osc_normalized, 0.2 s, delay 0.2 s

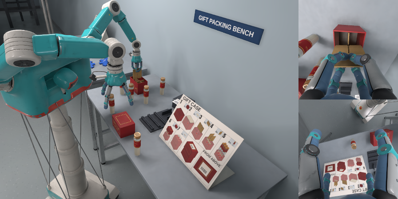R 468 -37 416, 0 0 -100, 0 100 0, 126, tips 0 -73 123, 72 0 123, 0 72 123, -72 0 123. L 143 662 169, 5 -1 -100, -33 94 -3, 3, tips 0 8 123, 8 0 123, 0 -9 123, -8 0 124. Base. Camera 934 -639 916, -38 74 -56, 88 48 4

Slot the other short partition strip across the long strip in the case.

[0.000, 0.000, 0.000, 0.000, 0.000, 0.000, -1.00, 0.000, 0.000, 0.000, 0.000, 0.000, 0.000, 0.000, 0.000, 0.000, 0.000, 0.000, 0.000, -0.005, 0.000, -0.023, 0.000, 0.000, 0.000, 1.00, 0.000, 0.000, 0.000, 0.000, 0.000, 0.000, 0.000, 0.000, 0.000, 0.000, 0.000, 0.000, 0.000, 0.000, 0.000]
